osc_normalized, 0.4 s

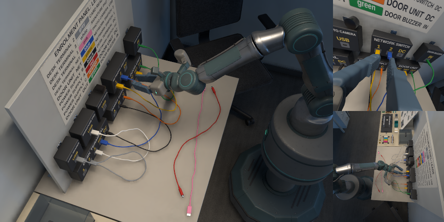R 668 318 217, 90 3 -44, 4 -100 2, 22. Base. Camera 117 1003 1254, 30 -48 -82, -86 -52 -1

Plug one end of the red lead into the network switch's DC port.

[-0.353, -0.406, -0.204, 0.070, 0.040, -0.329, 0.52, 0.000, 0.000, 0.000]
